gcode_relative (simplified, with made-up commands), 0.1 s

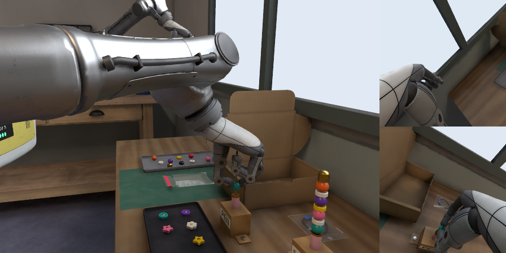R 656 -193 93, 0 12 -99, 100 0 0, 1, tips 18 39 123, 19 64 124, 7 48 68, -11 46 60. L 548 460 338, 0 0 -100, -100 0 0, 104, tips 9 10 133, 25 -112 135, 6 -113 135, -11 -113 131. Camera 559 -678 323, 2 97 -23, 100 -2 0

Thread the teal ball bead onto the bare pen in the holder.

T1 G91 G1 X0.2 Y0.4 Z-0.8 A0.0 B0.0 C0.0 S0.2
